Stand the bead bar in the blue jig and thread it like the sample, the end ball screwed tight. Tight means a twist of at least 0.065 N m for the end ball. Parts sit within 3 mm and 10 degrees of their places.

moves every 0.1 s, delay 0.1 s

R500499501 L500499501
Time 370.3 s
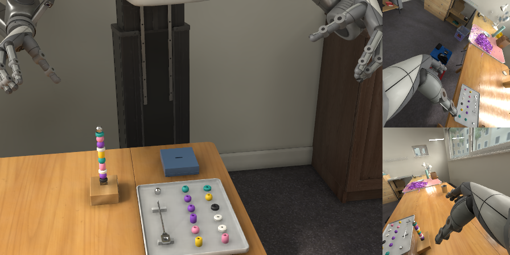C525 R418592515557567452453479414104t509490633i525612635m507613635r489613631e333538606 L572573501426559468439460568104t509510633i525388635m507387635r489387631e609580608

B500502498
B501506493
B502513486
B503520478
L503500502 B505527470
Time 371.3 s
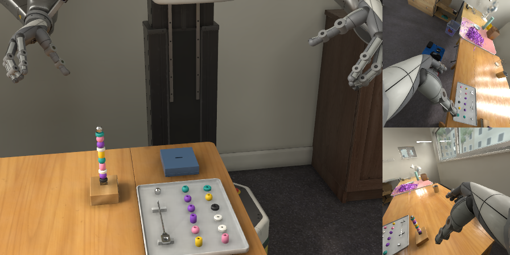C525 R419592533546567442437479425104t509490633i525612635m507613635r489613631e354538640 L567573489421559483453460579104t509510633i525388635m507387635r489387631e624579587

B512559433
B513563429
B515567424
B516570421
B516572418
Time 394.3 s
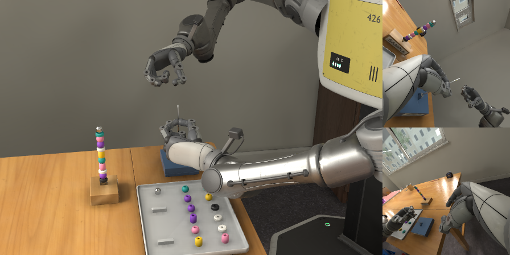C525 R484618576516553417402500481015t516529622i518573623m507547580r489544571e537574700 L493623528487483598599494512000t519454623i520443624m507452568r489453560e583592438

Lt500502499i500498499
hold
Lt499506500i499495500m500501503r500502504
Lt499509500i499492500m500501506r500501505
Lt498511500i498489500m500500506r500501506
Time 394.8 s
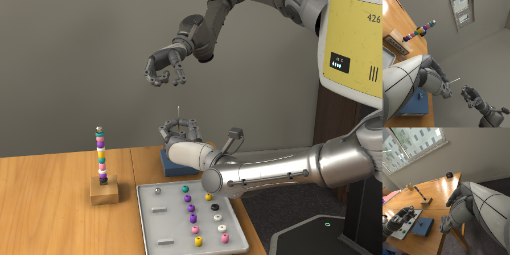C525 R484618576516553417402500481015t516529622i518573623m507547580r489544571e537574700 L493623528487483598599494512000t518459622i519439623m507452570r489454562e583592438

Lt499509500i499491500m500500507r500501506
Lt499506500i499495501m500500506r500501505
Lm500501505r500502504
hold
hold
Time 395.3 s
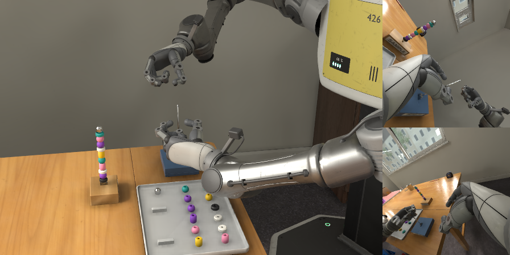C525 R484618576516553417402500481015t516529622i518573623m507547580r489544571e537574700 L493623528487483598599494512013t516469622i518428624m507453579r489456570e583592438

L503498491r500500501
L505495477
L508494469497501499500
L510493472490501496500
L512493478485501493500
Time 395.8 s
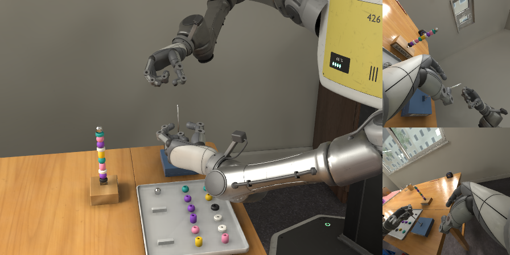C525 R484618576516553417402500481015t516529622i518573623m507547580r489544571e537574700 L495622519487486598599493512013t516470622i518428624m507454580r489457571e587583433

L512493481483502492500
L513494482482502492500
L513495482481502492500
L513496483481502492500
L512497483482502492500
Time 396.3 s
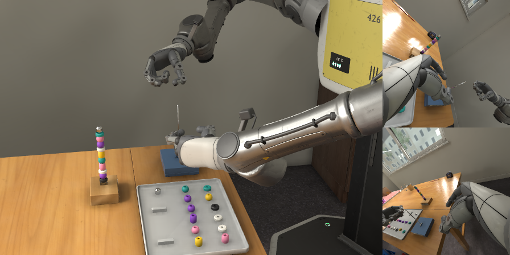C525 R484618576516553417402500481015t516529622i518573623m507547580r489544571e537574700 L501621509489518598598483514013t516470622i518428624m507454580r489457571e590555431

L511499484482501492500
L511501484483499492500
L512503483485494493500
L513506483486489494500
L514510483487487494500
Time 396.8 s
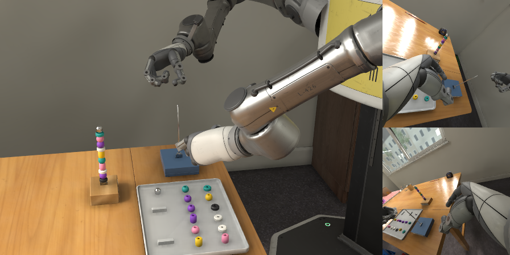C525 R484618576516553417402500481015t516529622i518573623m507547580r489544571e537574700 L507623500489545588593475525013t516470622i518428624m507454580r489457571e592535436

L512512484488486495500
L511513485488486495500
L511513485488486495500
L511513485488485494500
L511514485488485494500e505511494
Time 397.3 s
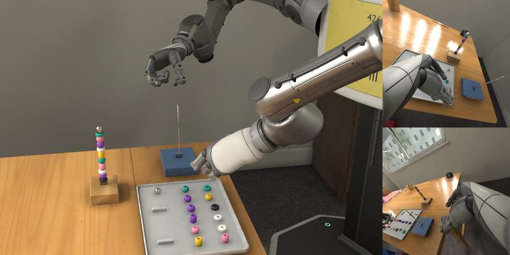C525 R484618576516553417402500481015t516529622i518573623m507547580r489544571e537574700 L511630492475563574583474550013t516470622i518428624m507454580r489457571e599537431

L511514485488485495500e499509498
L511514486488485495500
L510514486488485495500
L509515486488485495500
L509514486489486495500
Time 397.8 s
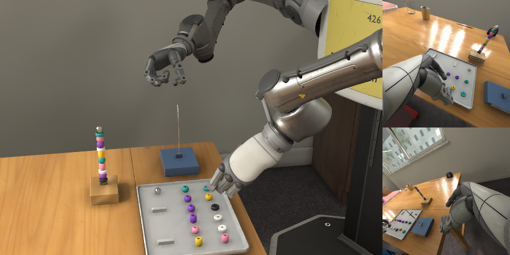C525 R484618576516553417402500481015t516529622i518573623m507547580r489544571e537574700 L516638484465579551563480575013t516470622i518428624m507454580r489457571e599541430

L508513488490488495500
L506509491493491497500
L504505496496495498500
L502501499
hold
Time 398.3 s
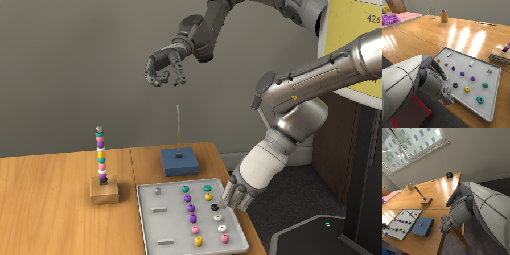C525 R484618576516553417402500481015t516529622i518573623m507547580r489544571e537574700 L519643477463587532547488587013t516470622i518428624m507454580r489457571e593543432

hold
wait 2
L500500500
hold
L501500500
hold
